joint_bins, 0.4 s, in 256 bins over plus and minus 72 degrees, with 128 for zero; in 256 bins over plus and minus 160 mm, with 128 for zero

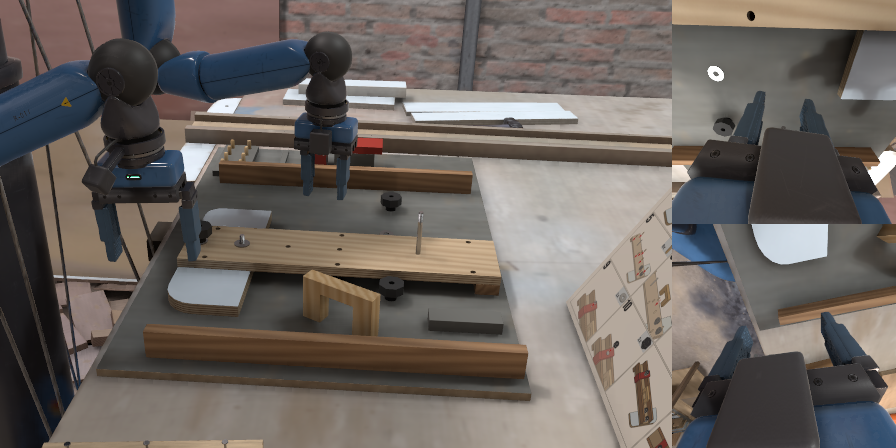R joints -13 -17 133 0 -113 -95, 320 -160 948, 6 2 -100, 95 31 6, 90. L joints 1 -6 111 0 -106 -83, 396 221 884, -1 -1 -100, -99 -14 1, 47. Torso joints 758. Base. Camera 829 -845 1411, -32 83 -46, 93 37 2

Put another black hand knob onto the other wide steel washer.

128 128 128 128 128 128 245 147 145 106 128 134 183 136 128 128 128 128
